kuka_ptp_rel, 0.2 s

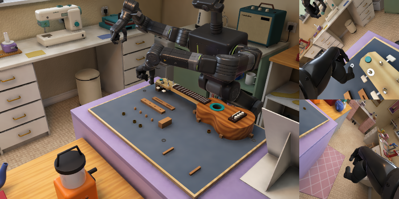R joints 121 81 -73 114 -91 92 -148, 424 -386 178, 0 0 -100, 100 0 0, 10, tips 18 29 107, 18 65 107, 6 44 74, -10 40 66, -22 39 59. L joints 112 16 -92 83 123 -63 -38, 473 -73 64, -1 1 -100, 16 99 1, 9, tips 18 -30 106, 18 -64 108, 6 -43 73, -10 -40 64, -22 -39 58. Torso joints 165. Base. Camera 1245 870 686, -55 -66 -51, -77 64 -1

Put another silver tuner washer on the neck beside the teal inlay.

R: GRIP(10.5)
L: PTP_REL {A1 -0.45, A2 -1.10, A3 -2.45, A4 0.26, A5 -3.49, A6 4.72, A7 6.32}
L: GRIP(9.0)
L: SET_ring({ring_x 0.0, ring_y 0.3, ring_z 1.0})
